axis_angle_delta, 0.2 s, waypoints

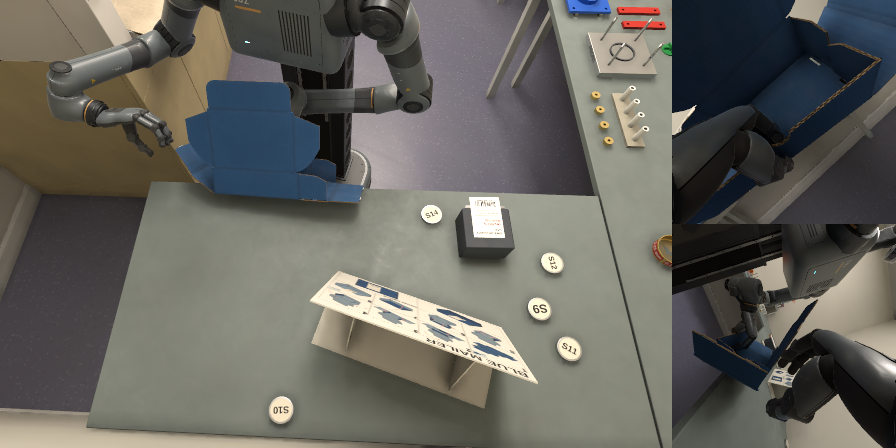R 362 -269 155, 32 64 -70, -49 74 46, 48, tips 17 15 124, 26 79 125, 6 79 125, -15 79 121. L 260 10 -17, 40 15 -90, -91 -8 -42, 0, tips 16 -40 122, 24 -55 122, 6 -55 123, -13 -54 120. Base. Camera 813 360 1020, -39 -13 -91, -30 95 -1

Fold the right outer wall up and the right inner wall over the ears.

right position: -3.4 -2.7 -4.0; rotation: -0.62 0.15 -0.77 5.2; gripper: 4.7; thumb: 0.0 0.0 0.0; index: 0.0 0.0 0.0; middle: 0.0 0.0 0.0; ring: 0.0 0.0 0.0
left position: 0.0 0.0 0.0; rotation: 0.05 0.97 0.26 0.1; thumb: 0.2 -2.0 -0.9; index: -0.1 1.0 -0.4; middle: 0.0 0.5 -0.2; ring: 0.0 0.2 -0.1
